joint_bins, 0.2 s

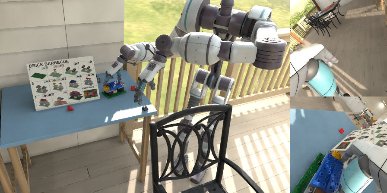R joints -20 26 35 124 25 -69 4, 353 -604 856, -5 -18 -98, 95 -31 1, 71, tips 21 -5 153, 21 119 154, 9 54 84. L joints 107 18 -99 102 -123 80 -90, 682 -127 1126, 0 0 -100, -100 0 0, 119, tips 21 13 152, 30 -130 154, 6 -130 154. Torso joints 551. Base. Camera 1585 393 1803, -72 -42 -56, -54 84 7

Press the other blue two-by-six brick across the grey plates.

128 130 131 132 130 123 129 152 129 129 128 128 128 128 128 128 131 128 128 128 128 128 128 128 255 128 128 128 128 128 128 128 128 128 128 128 128 128
